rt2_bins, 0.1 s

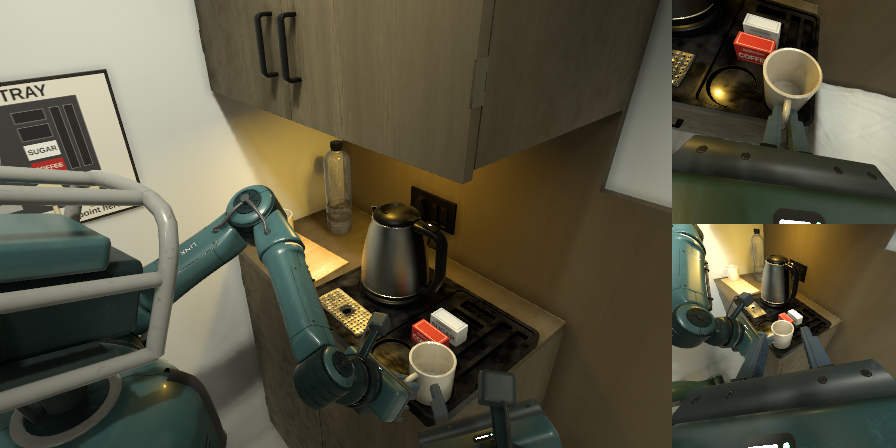R 394 -202 239, 55 77 -33, 83 -46 30, 46. L 447 -57 65, 75 7 -66, 8 -100 -1, 8. Base. Camera 125 -399 629, 45 75 -49, 84 -53 -5

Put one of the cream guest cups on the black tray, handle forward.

0 128 128 128 128 128 128 148 128 128 127 129 128 128 173 128 128 128
